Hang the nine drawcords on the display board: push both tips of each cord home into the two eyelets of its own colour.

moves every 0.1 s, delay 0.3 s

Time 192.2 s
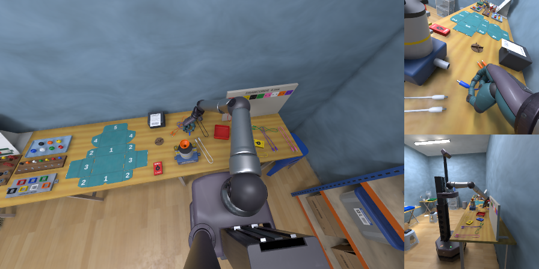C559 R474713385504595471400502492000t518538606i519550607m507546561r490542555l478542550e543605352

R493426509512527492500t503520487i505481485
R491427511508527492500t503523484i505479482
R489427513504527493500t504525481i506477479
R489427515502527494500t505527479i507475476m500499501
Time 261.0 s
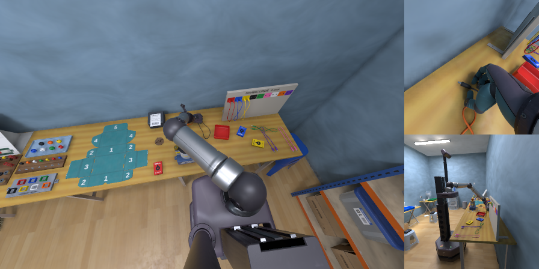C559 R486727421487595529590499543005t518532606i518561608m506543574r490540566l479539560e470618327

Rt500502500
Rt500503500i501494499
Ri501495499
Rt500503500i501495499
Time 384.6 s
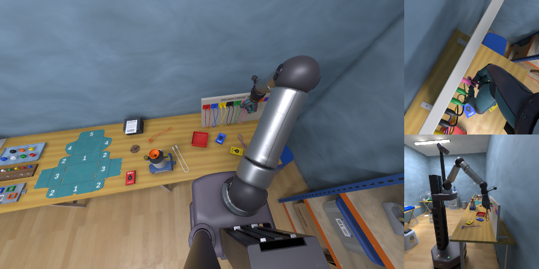C559 R565672403440579511580558514000t518536605i520547606m507544565r490541558l479541552e559556326

R498489465500503497500
R494487458500504494500e482473475
R488487454499505493500
R481487454499505492500
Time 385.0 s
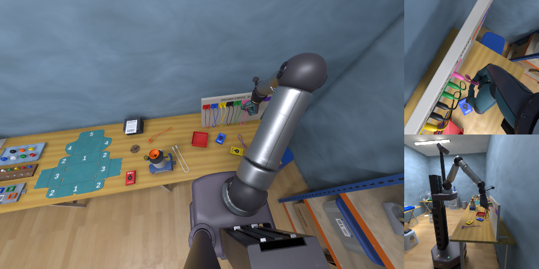C559 R565670395441580512581558513000t518536605i520547606m507545564r490542557l478541552e557551321

R476489456499506492500
R472490458499506492500
R469491459499506492500
R468491459498506492500
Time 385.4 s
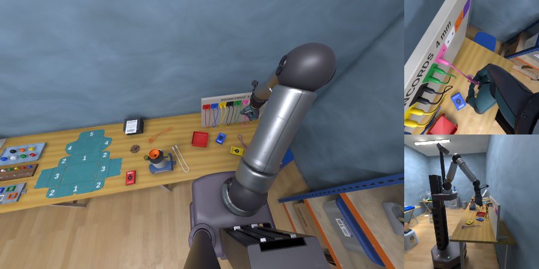C559 R561666382449585514586551508000t518536605i520547606m507545564r490542557l478541552e548542313

R467491460498506491500
R467492460498506491500
R467492461498506492500
R467492461498506492500
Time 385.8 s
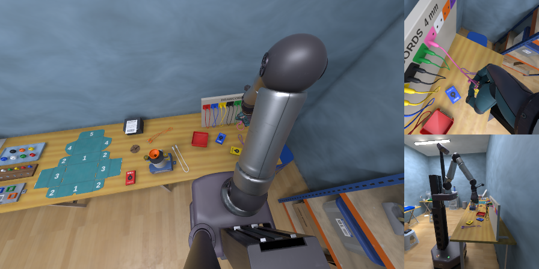C559 R551664369458589516590543501000t518536605i520547606m507545564r490542557l478541552e535536305

R468492460498506492500
R468496461497506492500
R468503461497506492500
R472514465497506492500
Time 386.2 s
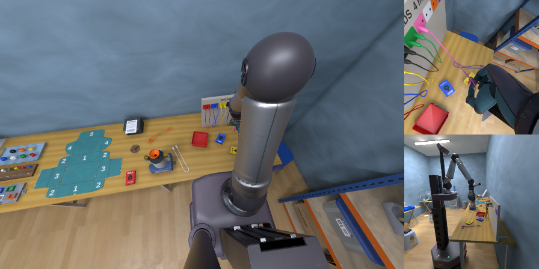C559 R541662357467593517594534495000t518536605i520547606m507545564r490542557l478541552e525533296

R477526472497506492500e474510516
R485537481497506493500
R492545490497506493500
R498546496497506494500
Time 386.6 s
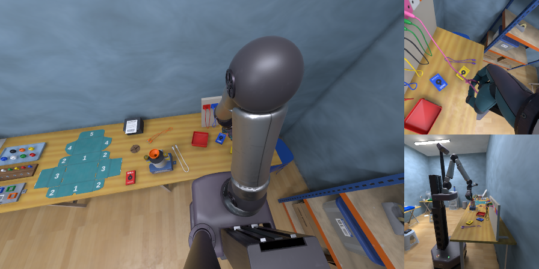C559 R532665346477596516596525487000t518536605i520547606m507545564r490542557l478541552e518533294

R501544500497505494500
R503538502498504496500
R504533503
R505528504
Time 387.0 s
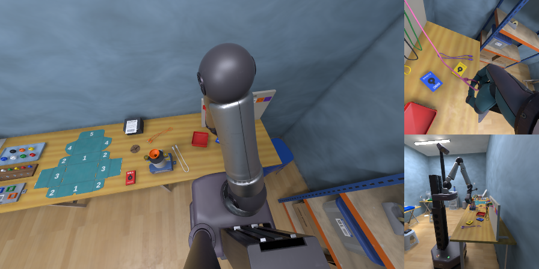C559 R530679344485598514596518480000t518536605i520547606m507545564r490542557l478541552e506542307

R505525505
R506523505e485524518
R506523506500500500500e484524517
R506523506e486525517
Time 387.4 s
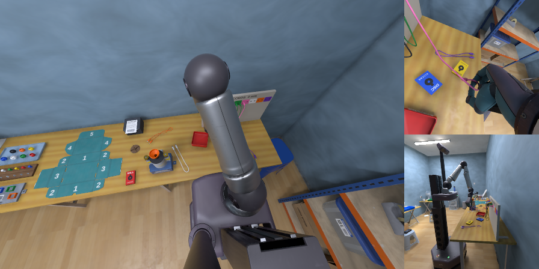C559 R531689345487598513596515478000t518536605i520547606m507545564r490542557l478541552e500551316

R506523507
R507522508
R508522508
R508522508
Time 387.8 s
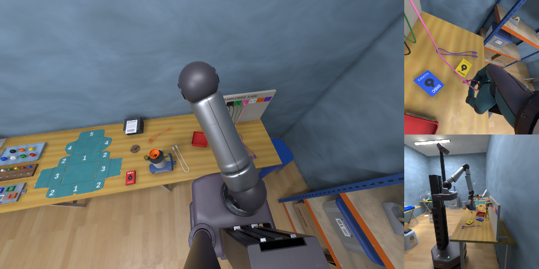C559 R533696347487598513596515478000t518536605i520547606m507545564r490542557l478541552e495558321

R508522508
R507518507t500500501i500501500m500500501r500500501l500500501
Rt499491505i498514505m500499504r500500503l501498502
R502505502t497481506i496529506r500499504l501498504
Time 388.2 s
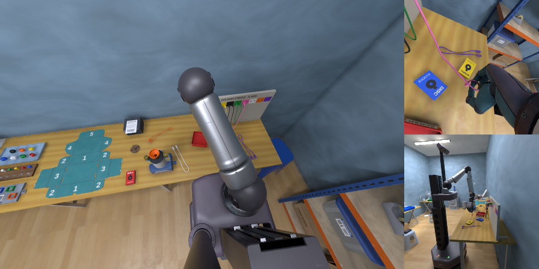C559 R535703350487598513596515478000t518536605i520547606m507545564r490542557l478541552e494565327

Rt497479505i496532505m499499508r500498507l500498506
Rt498484502m499500506
R501500499t500492500i498510500m500500505r500499504
Rr500500502l501500502
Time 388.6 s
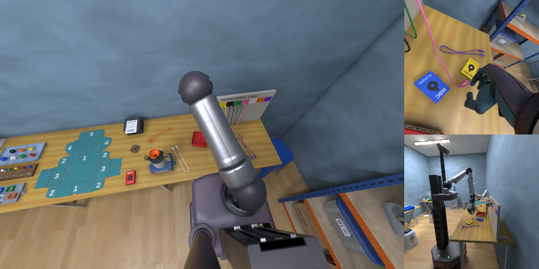C559 R536706351487598513596515478023t515520611i517572612m507543569r490541562l479539556e494568329

Rm500500501
hold
hold
hold
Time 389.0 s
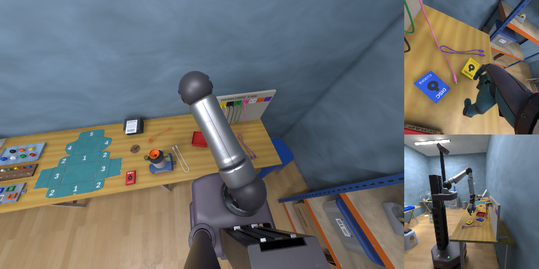C559 R536707351487598513596515478036t515512611i515581612m506543574r490540566l479539560e494568329

hold
R502500499
hold
hold
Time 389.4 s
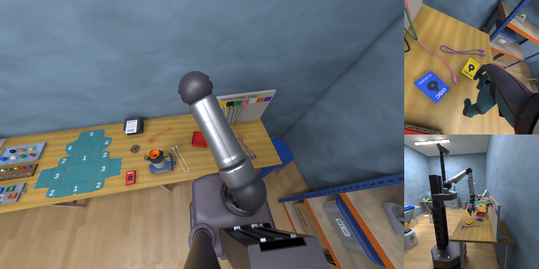C559 R536707351487598513596515478036t515512611i515581612m506543574r490540566l479539560e493568329

hold
hold
hold
R508500498
